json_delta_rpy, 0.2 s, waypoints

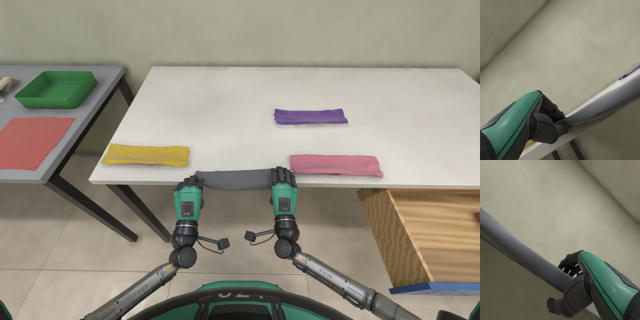R 462 -115 783, 86 -1 -50, 50 -1 86, 56, tips 15 11 124, 21 83 125, 4 82 125, -12 83 121, -28 85 109. L 436 127 812, 87 0 -49, -49 0 -87, 0, tips 15 -36 125, 21 -51 126, 3 -50 126, -12 -47 122, -28 -49 109. Base. Head 0 49. Camera 104 0 1359, 61 0 -79, 0 -100 0

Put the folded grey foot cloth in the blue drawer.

{"right": {"position": {"x": 0.0, "y": 0.0, "z": 3.7}, "grip": 0.58, "thumb": {"thumb_x": 0.0, "thumb_y": -0.6, "thumb_z": 0.6}, "index": {"index_x": 0.0, "index_y": -0.2, "index_z": 0.0}, "middle": {"middle_x": 1.0, "middle_y": -0.8, "middle_z": 0.1}}, "left": {"position": {"x": 0.5, "y": 0.0, "z": -0.4}, "thumb": {"thumb_x": 5.7, "thumb_y": -42.9, "thumb_z": -23.5}, "index": {"index_x": -2.5, "index_y": 22.8, "index_z": -11.3}, "middle": {"middle_x": 2.3, "middle_y": 13.9, "middle_z": -7.8}, "little": {"little_x": -0.1, "little_y": 0.1, "little_z": 0.0}}}
